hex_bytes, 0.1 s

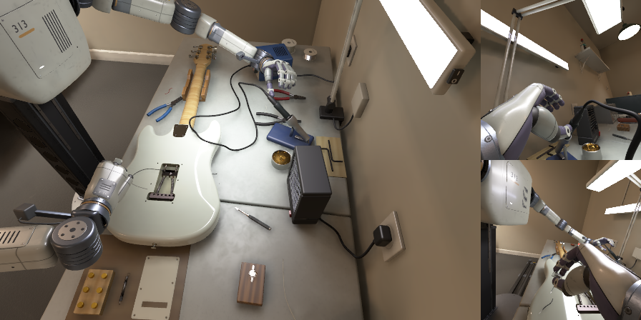R -324 551 380, -32 72 61, 37 -50 78, 8, tips 16 33 124, 24 57 126, 6 57 126, -10 43 55, -22 42 51. L 116 557 718, 2 31 -95, -45 85 27, 42, tips 15 -18 125, 21 -75 125, 4 -75 125, -12 -76 122, -27 -78 109. Base. Camera 716, 0 79 61, 100 0 0

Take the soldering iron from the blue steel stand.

800800800800800800FFF8008008008008008008008008008008008008008008007E48308677FE8097E88F9800800800800800800800800800800800800800800800800800800
